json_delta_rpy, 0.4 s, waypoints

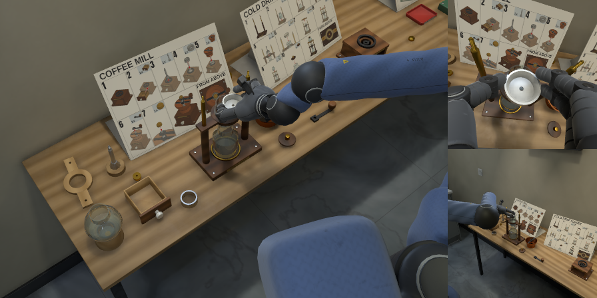R 751 -424 1062, 78 -7 -62, 4 -99 15, 48, tips 0 -36 176, 15 30 177, -15 39 178. Base. Camera 51 143 2059, 47 -36 -81, -61 -79 0

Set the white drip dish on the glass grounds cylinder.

{"arm": {"position": {"x": 31.4, "y": 1.4, "z": -6.1}, "rotation": {"roll": 0.0, "pitch": 0.7, "yaw": 0.0}, "grip": 0.22, "thumb": {"thumb_x": 0.0, "thumb_y": 5.7, "thumb_z": -1.1}, "middle": {"middle_x": 0.0, "middle_y": -10.1, "middle_z": -1.6}}, "base": {"forward": -0.1, "left": -0.1, "turn_left": 0.0}}
